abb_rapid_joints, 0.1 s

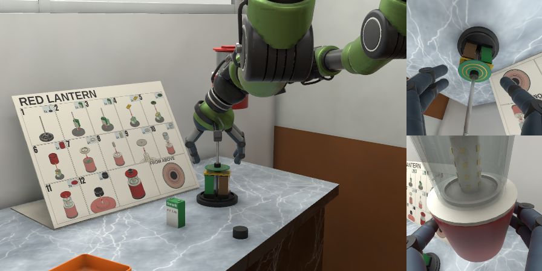R joints 29 23 59 74 -100 2, 679 -301 905, 81 50 -31, 52 -85 0, 89, tips 0 -53 146, 12 53 146, -12 53 146. L joints -40 19 66 -39 -64 -74, 568 -131 773, 25 -34 -91, 71 70 -7, 78, tips 0 48 146, 12 -47 146, -12 -46 147. Torso joints 647. Base. Camera -336 787 1095, 70 -68 -21, -69 -72 0
T_ROB_R: MoveAbsJ [29.0,23.3,59.3,74.5,-99.6,1.5], vmax, fine, tool0;
T_ROB_R: g_MoveTo 88.7;
T_ROB_R: Set_thumb [0.0,-52.7,145.5];
T_ROB_R: Set_index [11.5,52.9,146.0];
T_ROB_R: Set_middle [-11.5,53.3,145.7];
T_ROB_L: MoveAbsJ [-40.4,19.5,65.7,-38.6,-64.3,-74.4], vmax, fine, tool0;
T_ROB_L: g_MoveTo 77.8;
T_ROB_L: Set_thumb [0.0,48.2,145.7];
T_ROB_L: Set_index [11.5,-47.0,146.3];
T_ROB_L: Set_middle [-11.5,-46.3,146.8];
Set_torso [646.9];
Set_base [0.0,0.0,0.0];

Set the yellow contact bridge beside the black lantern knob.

T_ROB_R: g_MoveTo 73.8;
T_ROB_R: Set_thumb [0.0,-17.7,141.5];
T_ROB_R: Set_index [11.5,25.5,144.3];
T_ROB_R: Set_middle [-11.5,25.8,144.1];
T_ROB_L: MoveAbsJ [-40.5,22.0,59.0,-40.1,-61.5,-71.0], vmax, fine, tool0;
T_ROB_L: g_MoveTo 78.0;
T_ROB_L: Set_thumb [0.0,47.8,145.9];
T_ROB_L: Set_index [11.5,-47.3,146.3];
T_ROB_L: Set_middle [-11.5,-46.7,146.8];
Set_base [0.1,-0.1,0.0];
